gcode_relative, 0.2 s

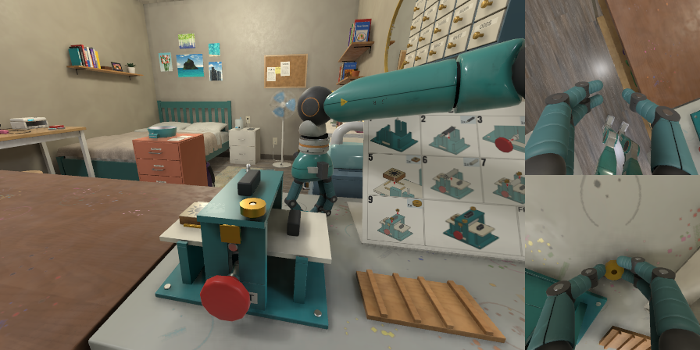R 520 -367 23, 0 -1 -100, -20 -98 1, 17, tips 0 -17 144, 12 14 145, -12 19 147. L 425 280 219, 38 17 -91, 41 -91 0, 27, tips 0 22 146, 12 -21 147, -12 -21 147. Base. Head -31 19. Camera 188 -48 269, 82 -48 -32, -51 -86 0

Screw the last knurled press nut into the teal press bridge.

T1 G91 G1 X2.6 Y0.7 Z16.3 A0.4 B-0.2 C3.3 S1.6
T2 G91 G1 X0.0 Y0.0 Z0.0 A0.0 B0.0 C0.0 S26.4
